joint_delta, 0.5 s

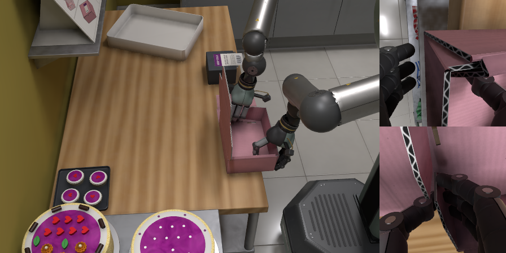R joints 86 21 -114 95 -60 -18 79, 544 -83 855, 23 2 -97, 11 99 4, 0, tips 0 -8 143, 23 1 146, 0 7 146, -23 13 147. L joints 82 16 -120 109 -69 -39 4, 456 96 824, 38 11 -92, 93 -2 38, 59, tips 0 35 144, 23 -41 147, 0 -41 147, -23 -41 146. Torso joints 801. Base. Camera 737 1035 1992, -2 -69 -73, -100 5 -2

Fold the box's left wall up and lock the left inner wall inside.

R491495494482501506496500t500518491i500490495m500488495r500484494 L497501500484512515478509t500508501i500499500m500499500r500501500 T498 B500500500
